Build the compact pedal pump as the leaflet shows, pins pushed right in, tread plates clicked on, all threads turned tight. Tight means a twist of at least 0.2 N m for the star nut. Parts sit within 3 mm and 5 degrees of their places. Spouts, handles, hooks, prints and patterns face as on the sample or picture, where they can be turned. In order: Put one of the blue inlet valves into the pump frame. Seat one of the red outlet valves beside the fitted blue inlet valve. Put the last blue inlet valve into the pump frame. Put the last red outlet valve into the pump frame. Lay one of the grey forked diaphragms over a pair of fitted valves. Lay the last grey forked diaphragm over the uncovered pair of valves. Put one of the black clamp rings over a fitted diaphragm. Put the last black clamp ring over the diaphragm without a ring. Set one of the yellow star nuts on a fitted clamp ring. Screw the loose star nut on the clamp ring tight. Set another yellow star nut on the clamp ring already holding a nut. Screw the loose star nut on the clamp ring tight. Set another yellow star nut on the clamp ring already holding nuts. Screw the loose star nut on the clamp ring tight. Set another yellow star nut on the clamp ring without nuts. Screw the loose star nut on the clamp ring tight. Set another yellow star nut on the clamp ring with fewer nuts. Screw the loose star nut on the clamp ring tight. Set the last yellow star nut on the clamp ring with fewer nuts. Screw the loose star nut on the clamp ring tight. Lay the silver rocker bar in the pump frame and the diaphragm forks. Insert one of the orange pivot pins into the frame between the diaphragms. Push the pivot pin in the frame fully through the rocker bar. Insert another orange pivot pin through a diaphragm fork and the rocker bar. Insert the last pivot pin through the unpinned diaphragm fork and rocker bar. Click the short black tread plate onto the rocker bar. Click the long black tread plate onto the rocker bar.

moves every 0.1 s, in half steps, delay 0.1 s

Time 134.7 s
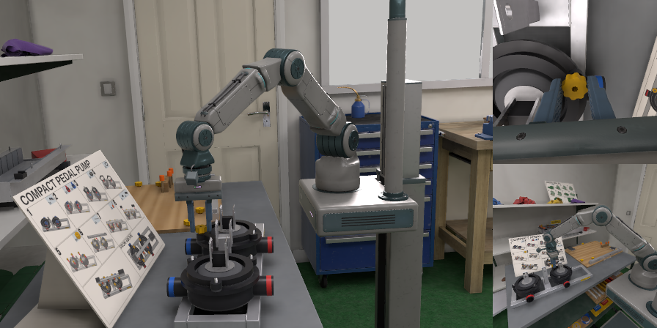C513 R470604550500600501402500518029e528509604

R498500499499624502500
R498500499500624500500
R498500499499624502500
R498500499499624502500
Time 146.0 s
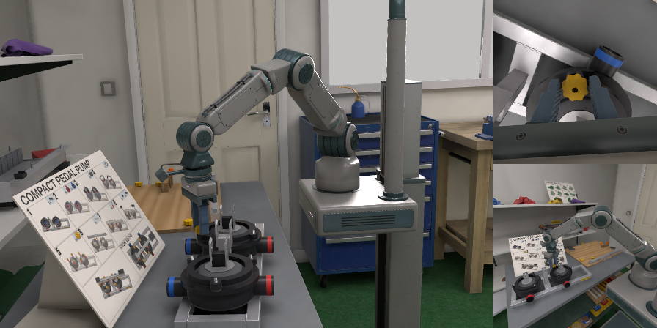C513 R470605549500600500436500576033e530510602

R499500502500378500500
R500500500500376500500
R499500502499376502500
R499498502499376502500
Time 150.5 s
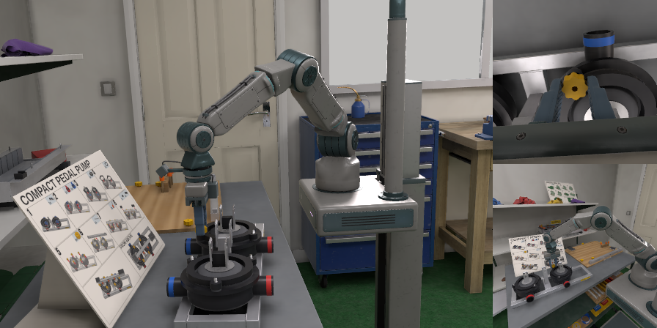C513 R470605549501600500524499597029e536512597

hold
hold
R498500499500548500500e515508487
R498500499500598500500
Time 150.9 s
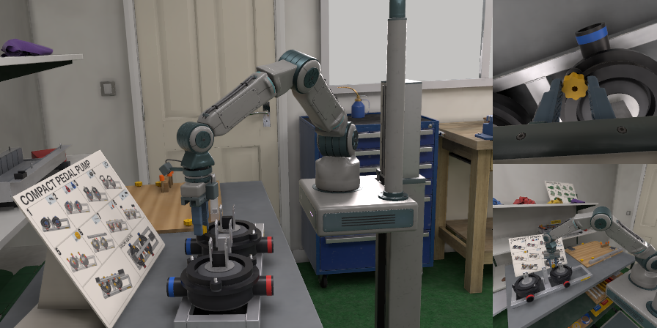C513 R470605549501600500532499595029e537513595

R498500499500624500500
R500502500500626500500
R499502502500624500500
R500502503500624500500
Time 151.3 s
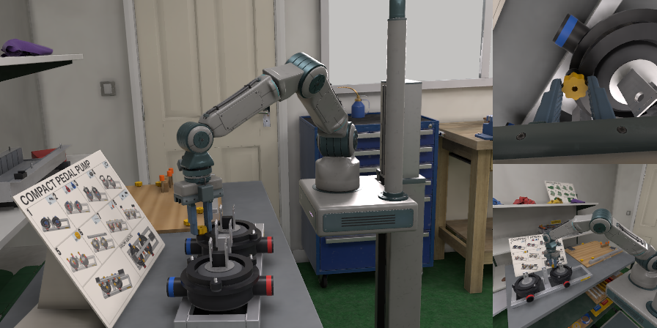C513 R470605549501600500593499537029e541516591

R502502501502626501500e526522472
R502502501502626501500
R503502502500626500500
R503502502501616498500
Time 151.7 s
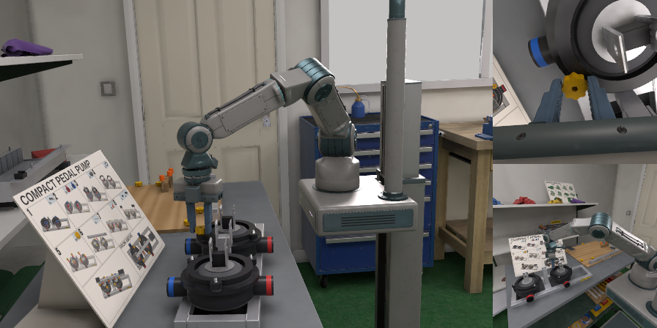C513 R469605549500600500587500452029e545520586

R503502502501576498500
hold
R504502501501506498500
hold
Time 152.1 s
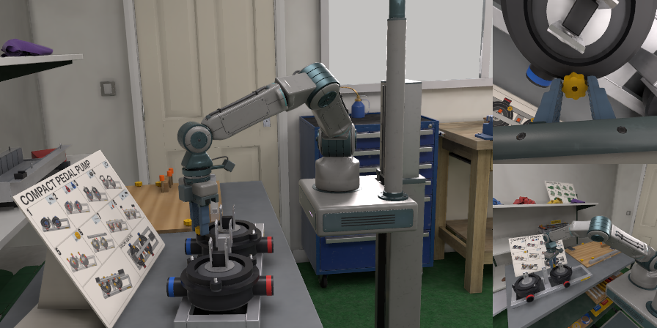C513 R469605549500600500558500418029e547521584

hold
R504502501501498498510
R504502501501498498504
hold
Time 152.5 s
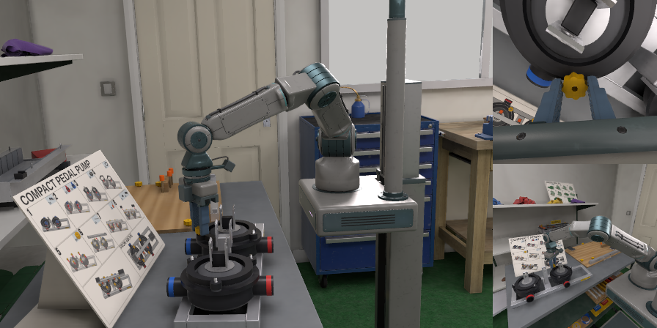C513 R469605549500600500557500418039e547522584

hold
R502500501500490500500
R502500501500450500500e496496505
R500500500500406500500
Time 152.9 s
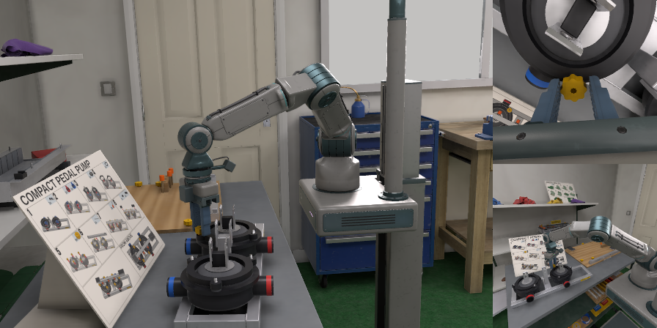C513 R470605549500600500562500422033e547521585

R498498499500382500500
R498498499500378500500
R500498500500376500500
R500500500498376499500
